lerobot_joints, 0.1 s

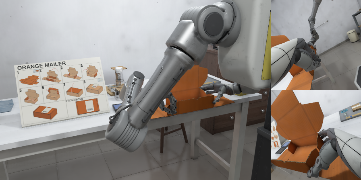R joints 49 61 -96 122 129 32 5, 478 -94 790, 0 89 -45, 100 1 3, 104, tips 8 -13 131, 26 132 124, 8 130 126, -13 119 128. L joints -4 40 -12 122 102 -70 -61, 374 162 797, -7 -54 -84, -5 84 -54, 0, tips 17 -42 134, 25 -52 135, 6 -54 135, -11 -55 131. Torso joints 718. Base. Camera -555 670 1263, 89 -31 -32, -34 -94 -3
{"right_j1.pos": 49.1, "right_j2.pos": 61.3, "right_j3.pos": -96.2, "right_j4.pos": 122.2, "right_j5.pos": 128.9, "right_j6.pos": 32.1, "right_j7.pos": 4.8, "right_grip.pos": 100, "right_thumb_x.pos": 8.4, "right_thumb_y.pos": -13.3, "right_thumb_z.pos": 130.7, "right_index_x.pos": 26.5, "right_index_y.pos": 131.8, "right_index_z.pos": 123.5, "right_middle_x.pos": 7.8, "right_middle_y.pos": 130.2, "right_middle_z.pos": 126.4, "right_ring_x.pos": -13.2, "right_ring_y.pos": 119.4, "right_ring_z.pos": 128.3, "left_j1.pos": -3.9, "left_j2.pos": 40.3, "left_j3.pos": -12.2, "left_j4.pos": 122.4, "left_j5.pos": 101.9, "left_j6.pos": -70.4, "left_j7.pos": -61.1, "left_grip.pos": 0, "left_thumb_x.pos": 17.1, "left_thumb_y.pos": -41.7, "left_thumb_z.pos": 133.8, "left_index_x.pos": 24.7, "left_index_y.pos": -52.2, "left_index_z.pos": 135.0, "left_middle_x.pos": 6.2, "left_middle_y.pos": -53.5, "left_middle_z.pos": 134.6, "left_ring_x.pos": -11.0, "left_ring_y.pos": -55.2, "left_ring_z.pos": 131.3, "t1.pos": 718.3, "forward.pos": 0.0, "left.pos": 0.0, "turn_left.pos": 0.0}

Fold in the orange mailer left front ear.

{"right_j1.pos": 48.8, "right_j2.pos": 61.0, "right_j3.pos": -96.2, "right_j4.pos": 121.8, "right_j5.pos": 128.8, "right_j6.pos": 31.6, "right_j7.pos": 5.5, "right_grip.pos": 100, "right_thumb_x.pos": 12.4, "right_thumb_y.pos": 24.7, "right_thumb_z.pos": 132.7, "right_index_x.pos": 22.6, "right_index_y.pos": 112.6, "right_index_z.pos": 131.6, "right_middle_x.pos": 3.7, "right_middle_y.pos": 105.3, "right_middle_z.pos": 131.4, "right_ring_x.pos": -11.1, "right_ring_y.pos": 112.4, "right_ring_z.pos": 130.3, "left_j1.pos": 1.3, "left_j2.pos": 39.8, "left_j3.pos": -13.7, "left_j4.pos": 117.5, "left_j5.pos": 101.8, "left_j6.pos": -72.1, "left_j7.pos": -59.1, "left_grip.pos": 0, "left_thumb_x.pos": 18.1, "left_thumb_y.pos": -46.1, "left_thumb_z.pos": 133.4, "left_index_x.pos": 24.9, "left_index_y.pos": -54.9, "left_index_z.pos": 134.9, "left_middle_x.pos": 6.4, "left_middle_y.pos": -53.9, "left_middle_z.pos": 134.8, "left_ring_x.pos": -11.0, "left_ring_y.pos": -55.9, "left_ring_z.pos": 131.3, "t1.pos": 718.1, "forward.pos": 0.0, "left.pos": 0.0, "turn_left.pos": 0.0}
